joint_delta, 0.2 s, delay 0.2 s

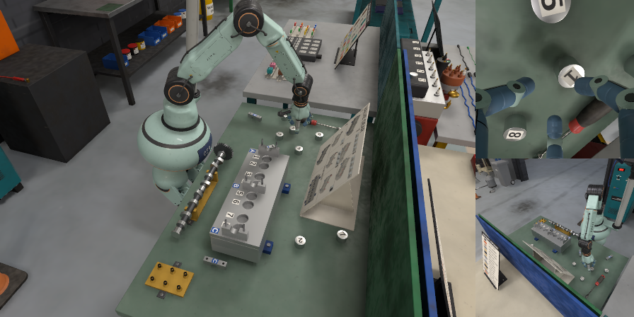R joints -20 32 107 23 31 -95, 425 227 58, -2 25 -97, -9 96 26, 48, tips 0 -32 147, 28 16 146, -28 16 146. Torso joints 266. Base. Camera 584 -1019 945, -26 70 -66, 94 33 -2

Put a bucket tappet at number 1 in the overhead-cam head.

R473480547513455552500i500500500m500500500 B500500500
